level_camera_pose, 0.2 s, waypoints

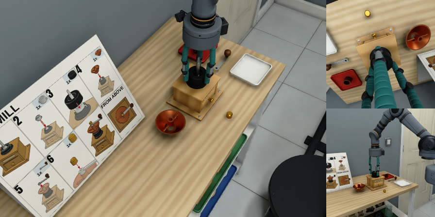R 97 747 700, 0 100 0, -17 0 -99, 57. Camera 864, -1 80 61, 100 1 0
R524687425500600500483500401057

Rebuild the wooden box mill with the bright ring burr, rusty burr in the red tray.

R524687425500600500493500400067
